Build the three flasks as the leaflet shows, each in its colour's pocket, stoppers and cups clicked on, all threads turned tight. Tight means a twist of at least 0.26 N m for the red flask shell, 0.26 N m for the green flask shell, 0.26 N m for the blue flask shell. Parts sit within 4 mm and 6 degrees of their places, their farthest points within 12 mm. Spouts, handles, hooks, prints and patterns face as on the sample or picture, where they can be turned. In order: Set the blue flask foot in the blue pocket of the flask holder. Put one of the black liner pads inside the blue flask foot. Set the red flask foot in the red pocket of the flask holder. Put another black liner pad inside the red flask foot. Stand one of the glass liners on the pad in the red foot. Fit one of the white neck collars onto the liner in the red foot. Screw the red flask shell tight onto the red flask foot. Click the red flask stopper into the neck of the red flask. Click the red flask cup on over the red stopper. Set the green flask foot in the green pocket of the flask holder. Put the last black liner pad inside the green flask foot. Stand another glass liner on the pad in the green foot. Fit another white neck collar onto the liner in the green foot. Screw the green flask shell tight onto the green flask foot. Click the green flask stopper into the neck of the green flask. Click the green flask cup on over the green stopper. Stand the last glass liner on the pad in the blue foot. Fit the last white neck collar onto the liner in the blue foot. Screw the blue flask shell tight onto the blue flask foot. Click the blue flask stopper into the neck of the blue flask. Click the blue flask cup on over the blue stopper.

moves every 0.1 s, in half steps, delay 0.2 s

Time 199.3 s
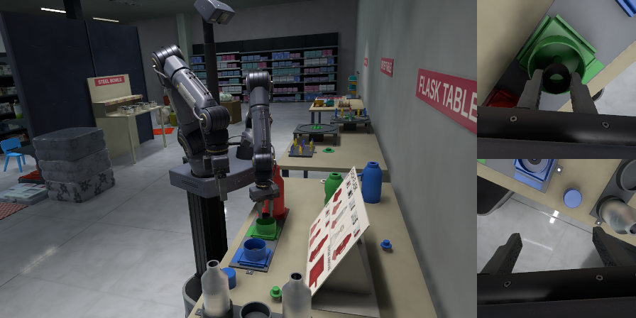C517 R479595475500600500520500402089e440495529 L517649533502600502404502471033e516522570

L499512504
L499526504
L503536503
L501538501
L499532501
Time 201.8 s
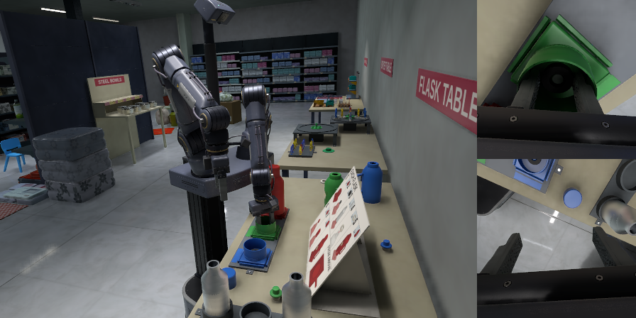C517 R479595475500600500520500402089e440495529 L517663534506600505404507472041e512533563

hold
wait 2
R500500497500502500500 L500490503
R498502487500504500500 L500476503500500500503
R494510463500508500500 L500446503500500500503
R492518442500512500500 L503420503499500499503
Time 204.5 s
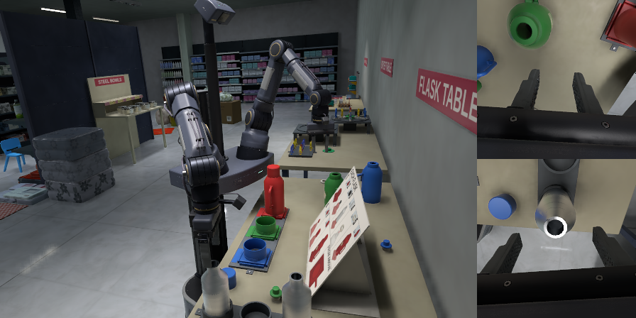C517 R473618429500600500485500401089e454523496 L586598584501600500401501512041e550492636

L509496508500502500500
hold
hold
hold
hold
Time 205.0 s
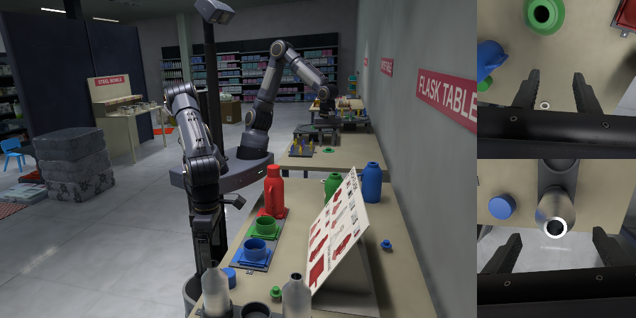C517 R473618429500600500485500401089e454523496 L591595588500600500401500516041e550492637

L499500501
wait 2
R499522504
R500548506
R499566504
R500572503
R500568503
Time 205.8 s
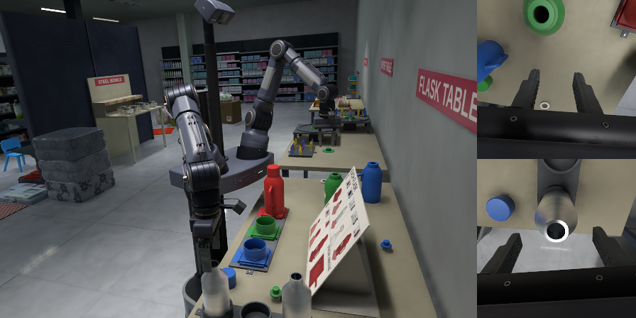C517 R473625429500600500485500401089e454527493 L591595588500600500401500516041e550492637

R499556501499500501500
R499540501
R500524503
R500510503
hold
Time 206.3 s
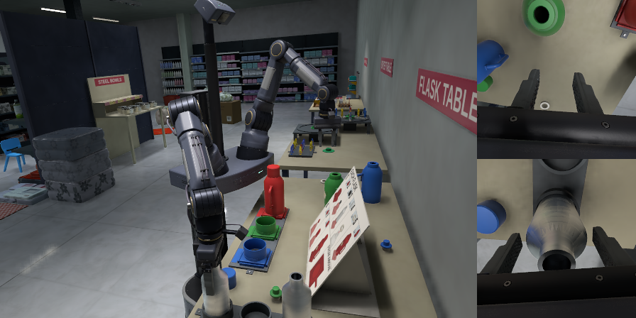C517 R473641429500600500485500401089e456535489 L591595588500600500401500516041e550492637

R500498503
hold
R500498503500500500477
hold
hold
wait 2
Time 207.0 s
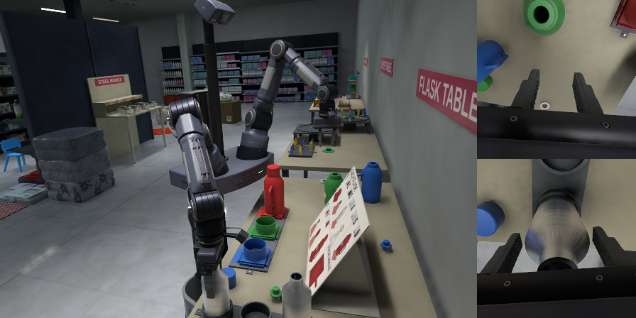C517 R473642429500600500485500401081e456535489 L591595588500600500401500516041e550492637

hold
hold
R500498500500500500493
R500498500500500500504
hold
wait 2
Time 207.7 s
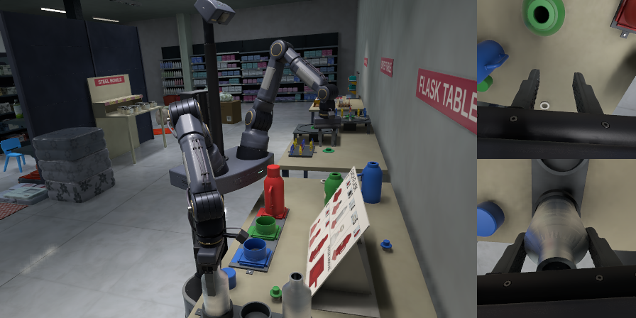C517 R473642429500600500485500401071e456535489 L591595588500600500401500516041e550492637

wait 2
R500490503
R500476503
R500446503
R502420507
R507418524
R516430544
R529454570
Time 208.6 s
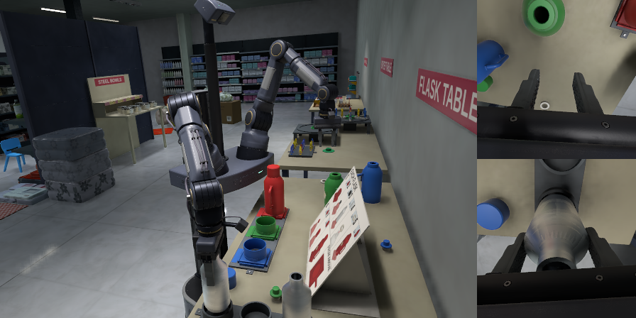C517 R474630430500600499485499401071e455526494 L591595588500600500401500516041e550492637

R537476591 L500500503
R541486604
R541488604
R541490604
R542490606
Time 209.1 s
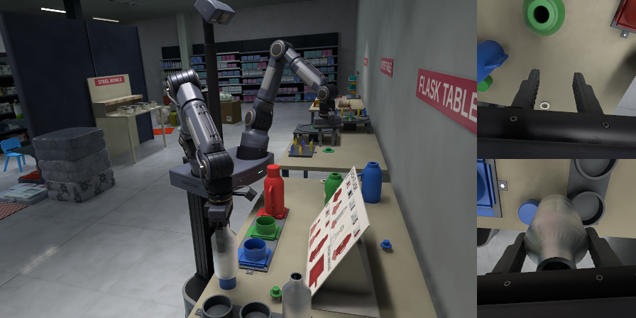C517 R483621452500600499485499401071e456510507 L591595588500600500401500516041e550492637

R541490604
R541490604
R541492604
R542494606
R541496604
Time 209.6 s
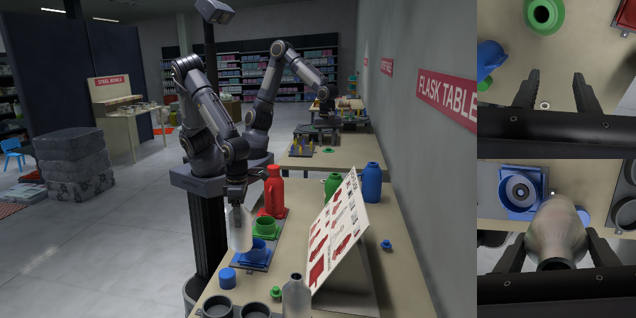C517 R494619480500600499485499401071e458501518 L591595588500600500401500516041e550492637

R541496601
R542498606
R542498606
R541498607
R540498603
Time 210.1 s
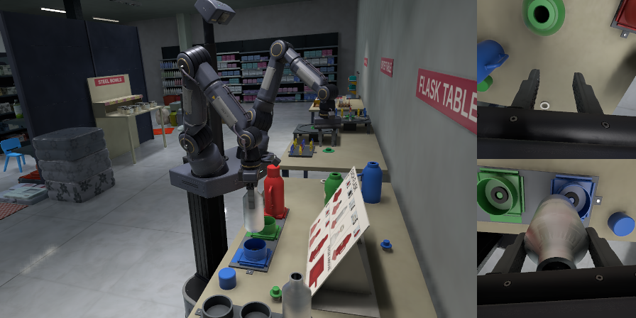C517 R506618508499600499485499401071e464497528 L591595588500600500401500516041e550492637

R535506590
R531518577
R518538548
R507550524
R502538507
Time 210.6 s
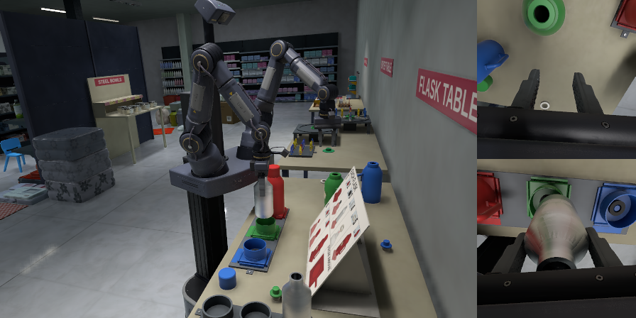C517 R516622532500600499485499401071e477497535 L591595588500600500401500516041e550492637

R499520501
hold
R497500500
hold
hold
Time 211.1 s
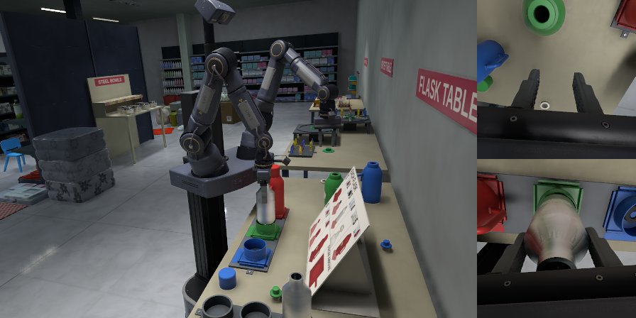C517 R517629533500600500485500401071e483500534 L591596588500600500401500516041e550492637

hold
hold
R499498499
hold
R497498500
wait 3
R497502500
R496508501
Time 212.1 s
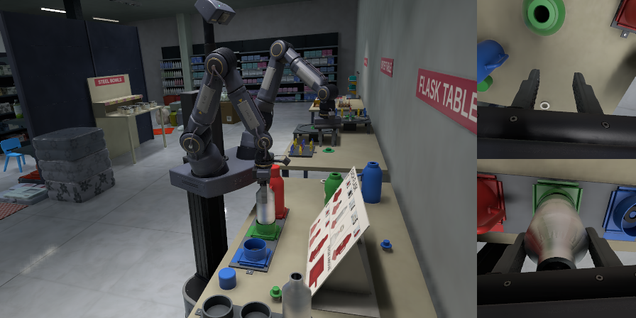C517 R517629533500600500485500401071e483500534 L591596588500600500401500516041e550492637

R496510501
R497510503
R499510501
R499508501
R497508500
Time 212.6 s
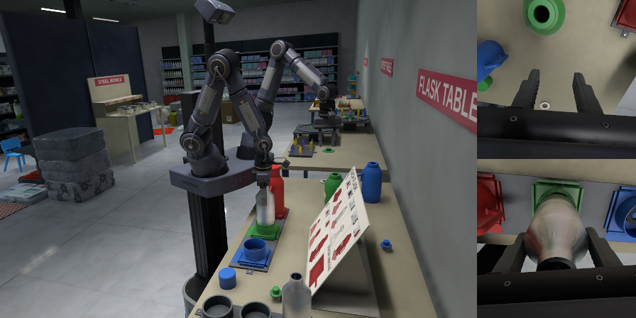C517 R517632533500600500485500401071e486501534 L591596588500600500401500516041e550492637

R497510500
R499510501
R499508501
R499506501
hold
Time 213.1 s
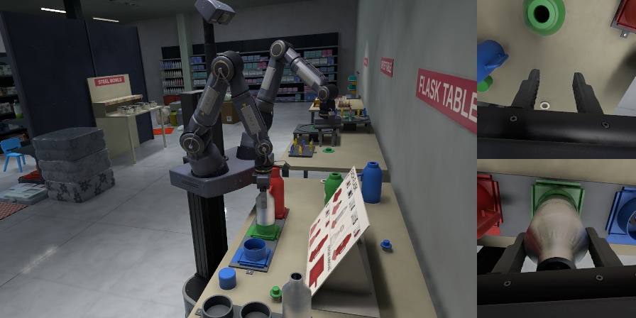C517 R517635533500600500485500401071e489503533 L591596588500600500401500516041e550492637

hold
R497500500500500500513
hold
hold
hold
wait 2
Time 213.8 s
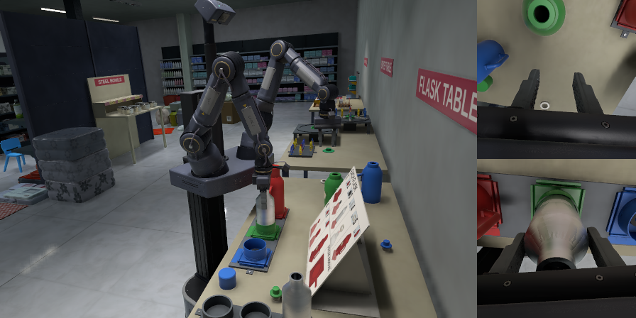C517 R516635533500600500485500401084e490503533 L591596588500600500401500516041e550492637

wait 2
R499490501 L500502508500500500517
R499476501 L503510520500498500500
R499446501 L509526545500494500500
R499418501 L514540569500492500500
R497400500 L518550585499492499500
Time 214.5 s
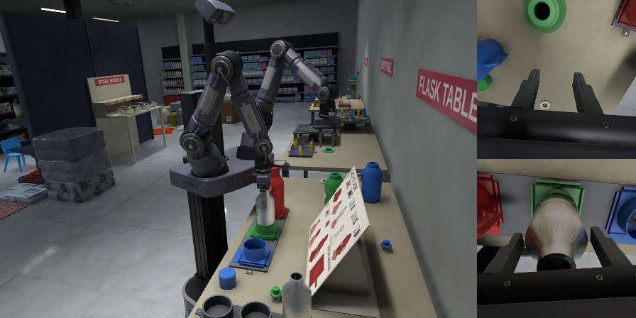C517 R516632533499600499485499401084e484500534 L592597591500600500401500515054e551492638

R494394494 L520558592499492499500
R484410476501496501500 L520564592500492500500
R470434454501492501500 L520566589500490500500
R455456428500488500500 L521568587500490500500
R444474414500484500500 L520568586501492499500
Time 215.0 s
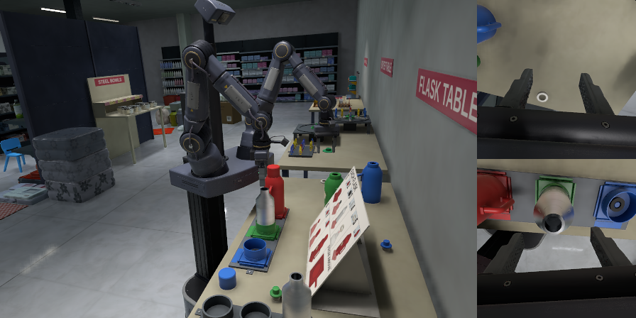C517 R514607530500600500487500401084e458492536 L598613614500600500400500507058e557495641

R439482407500484500500 L517570583501492499500
R438482406500484500500 L518572582500492500500
R438482406500484500500 L518574582500492500500
R439484407499484501500 L518574579500492500500
R437484405497484500500 L517578580500492500500
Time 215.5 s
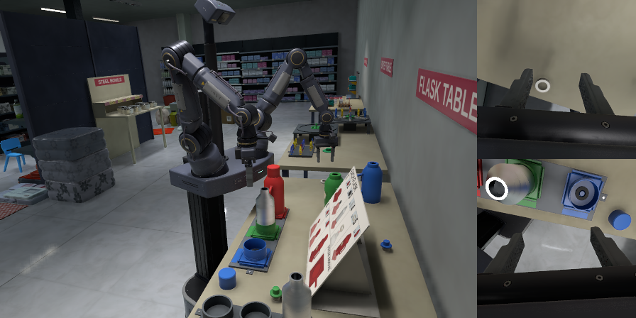C517 R499600506500600501502501400084e445492535 L604633637500600500400500498058e572505643

R439484407499484499500 L518576576500492497500
R442484413500484500500 L516572572500492497500
R448488421499486501500 L514566563500492500500
R465494447499490501500 L508544544
R480496472 L505522524
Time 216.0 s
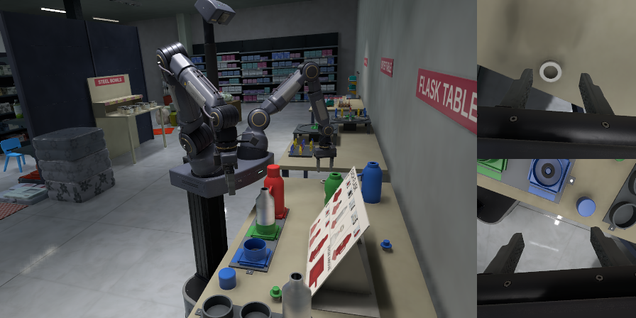C517 R483596481500600501516501401084e443494532 L609654658500600500400500491058e587522655

R489498489
hold
hold
hold
L499500501
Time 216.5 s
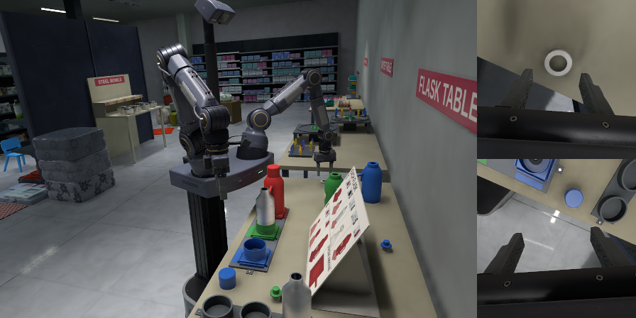C517 R479595475500600500519500402084e443494531 L610659662500600500401500490058e588525658

hold
L499508499
L496522496
L494534494
L496536493499498499500
L497530494
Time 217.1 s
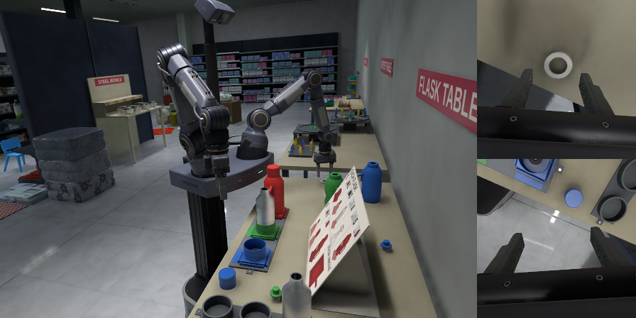C517 R479595475500600500519500402084e443494531 L610662662500600500401500490058e591529658

L499522499
L499512501
hold
hold
L497498500
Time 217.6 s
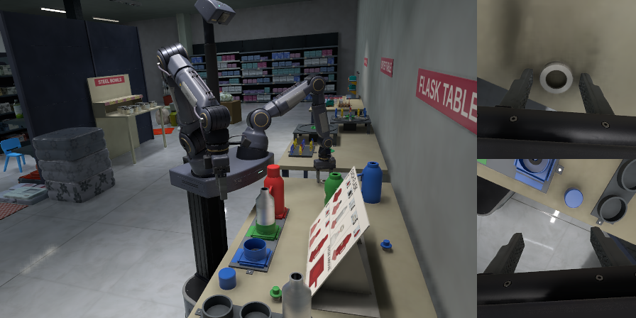C517 R479595475500600500519500402084e443494531 L609669661500600500401500489058e593534658

hold
L499498501501500499477
hold
hold
hold
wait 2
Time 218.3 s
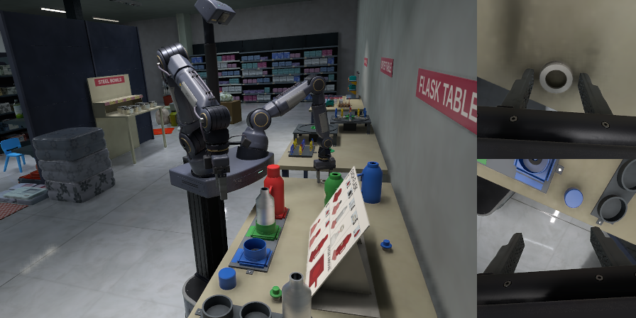C517 R479595475500600500519500402084e443494531 L609669661501600500401501489042e593534658

hold
L499498499500500500493
L499498499500500500504
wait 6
L497492500
L494482497
L484464482
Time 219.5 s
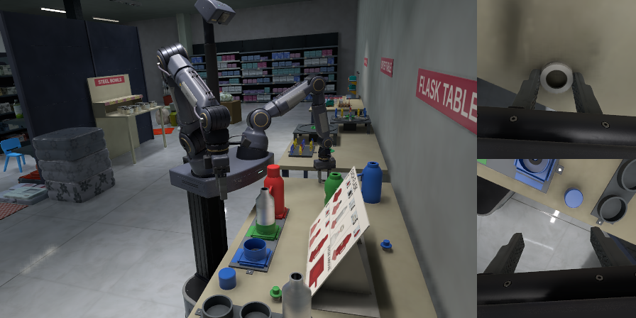C517 R479595475500600500519500402084e443494531 L609668661501600500401501489040e593533657

L473450462
L457444444
L447446431
L442446424
L442448424
